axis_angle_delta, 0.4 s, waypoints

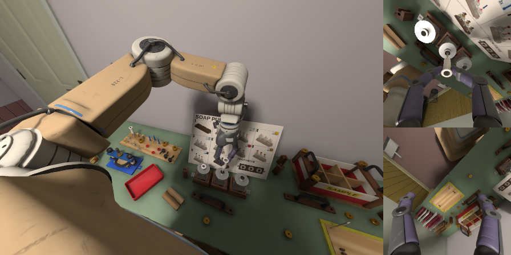R 282 -315 356, 0 0 -100, 50 87 0, 126, tips 0 -74 146, 0 74 147. L 394 117 192, -11 -17 -98, 89 -45 -2, 11, tips 0 14 146, 0 -14 146. Base. Head 38 42. Camera 90 50 622, 59 45 -67, 61 -79 0

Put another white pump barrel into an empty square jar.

right position: 0.0 0.0 0.0; thumb: 0.0 0.0 0.0; index: 0.0 0.0 0.0
left position: 0.0 -0.1 -5.0; rotation: 0.66 0.72 -0.24 0.2; gripper: 0.0; thumb: 0.0 -0.8 -0.3; index: 0.0 1.3 -0.5
base: 0.0 0.0 0.0
